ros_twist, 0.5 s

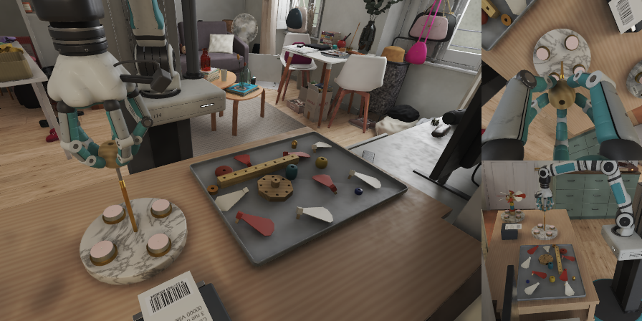R 561 -233 211, 0 0 -100, -8 -100 0, 37, tips 0 -27 146, 26 -9 146, 16 22 146, -16 21 146, -25 -8 146. Base. Camera 959 -258 431, -68 47 -56, 55 83 3

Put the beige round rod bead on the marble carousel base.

twist: {linear: {x: 0.001, y: 0.000, z: -0.095}, angular: {x: 0.00, y: 0.01, z: 0.00}}
gripper: {position: 0.023}
thumb: {thumb_x: 0.000, thumb_y: 0.000, thumb_z: 0.000}
index: {index_x: 0.000, index_y: 0.000, index_z: 0.000}
middle: {middle_x: 0.000, middle_y: 0.000, middle_z: 0.000}
ring: {ring_x: 0.000, ring_y: 0.000, ring_z: 0.000}
little: {little_x: 0.000, little_y: 0.000, little_z: 0.000}
cmd_vel: {linear: {x: 0.000, y: 0.000}, angular: {z: 0.000}}
